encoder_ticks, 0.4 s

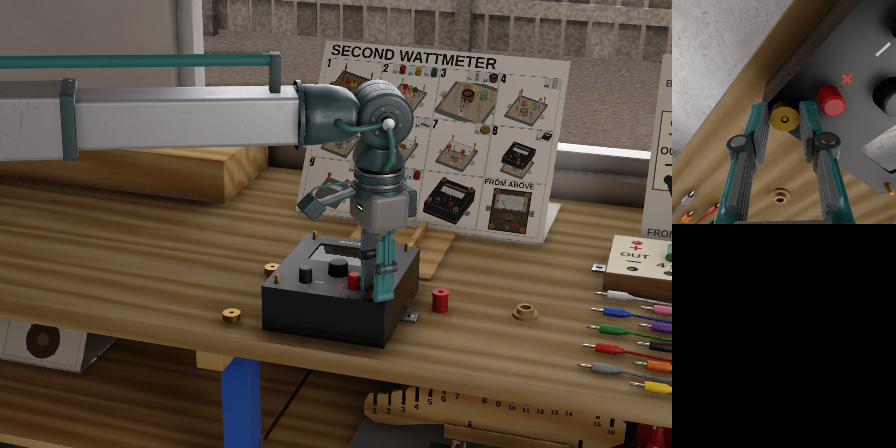R joints -23 89 240 240 0 -89 165, 913 371 86, 0 0 -100, -62 78 0, 25. Torso joints 607. Base. Camera 1167 -916 702, -22 90 -38, 97 24 1
1783,3055,240,240,2047,1040,3923,25,607,0,0,2048

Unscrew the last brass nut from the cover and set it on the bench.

1783,3055,240,240,2046,1038,3936,13,607,0,0,2048
